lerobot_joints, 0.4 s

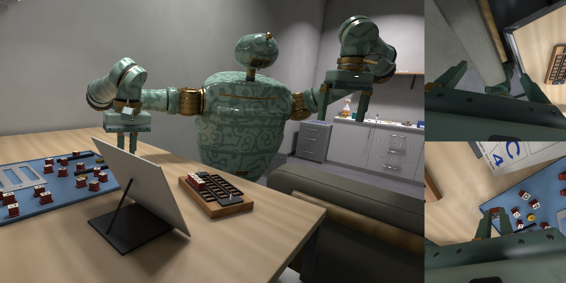R joints 104 83 -71 115 -138 138 -41, 436 -431 91, -4 -5 -100, 36 -93 3, 17. L joints 143 32 -98 94 163 -123 105, 512 142 231, 0 0 -100, 0 -100 0, 110. Torso joints 164. Base. Camera 1079 -331 301, -95 20 -24, 19 98 6
{"right_j1.pos": 103.8, "right_j2.pos": 82.7, "right_j3.pos": -70.6, "right_j4.pos": 115.0, "right_j5.pos": -137.5, "right_j6.pos": 138.1, "right_j7.pos": -40.6, "right_grip.pos": 15, "left_j1.pos": 142.8, "left_j2.pos": 31.6, "left_j3.pos": -97.6, "left_j4.pos": 93.5, "left_j5.pos": 163.5, "left_j6.pos": -123.4, "left_j7.pos": 105.4, "left_grip.pos": 100, "t1.pos": 163.9, "forward.pos": 0.0, "left.pos": 0.0, "turn_left.pos": 0.0}

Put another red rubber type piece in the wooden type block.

{"right_j1.pos": 108.6, "right_j2.pos": 61.0, "right_j3.pos": -76.4, "right_j4.pos": 110.9, "right_j5.pos": -138.5, "right_j6.pos": 140.4, "right_j7.pos": -22.5, "right_grip.pos": 11, "left_j1.pos": 142.7, "left_j2.pos": 31.7, "left_j3.pos": -97.5, "left_j4.pos": 93.6, "left_j5.pos": 163.5, "left_j6.pos": -123.4, "left_j7.pos": 105.4, "left_grip.pos": 100, "t1.pos": 163.9, "forward.pos": 0.0, "left.pos": 0.0, "turn_left.pos": 0.0}
